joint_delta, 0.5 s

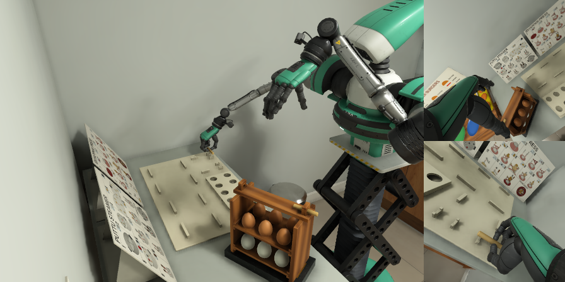R joints 31 76 -54 68 109 -28 -32, 463 -569 39, 0 0 -100, 100 7 0, 1, tips 18 34 106, 19 57 108, 6 44 65, -10 41 58, -21 41 53. L joints 97 37 -51 107 69 -113 56, 457 124 512, 0 0 -100, -100 0 0, 96, tips 15 12 123, 21 -106 124, 4 -106 125, -13 -107 122, -28 -104 102. Torso joints 329. Base. Camera 911 834 829, -28 -85 -44, -94 34 -4

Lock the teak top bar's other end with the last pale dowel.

R561554495695275457764499t500503499i501496498m500501499r500500500l500500500 B500500500
